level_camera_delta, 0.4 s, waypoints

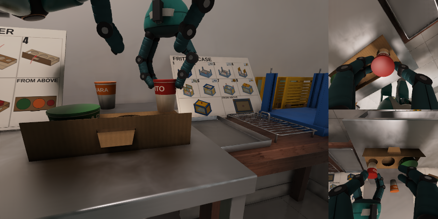R -17 -44 206, -16 87 48, -95 -1 -30, 66, tips 0 -42 146, 12 41 147, -12 41 147. L 3 14 318, 0 100 1, 91 1 -42, 40, tips 0 30 145, 12 -27 147, -12 -28 146. Base. Head 34 13. Camera 135, 0 23 97, 100 0 0

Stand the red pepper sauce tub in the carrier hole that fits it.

R500500500500500500499t500500500i500500500m500500500 L502518499500500500485t500492498i500506499m500507498 E500500
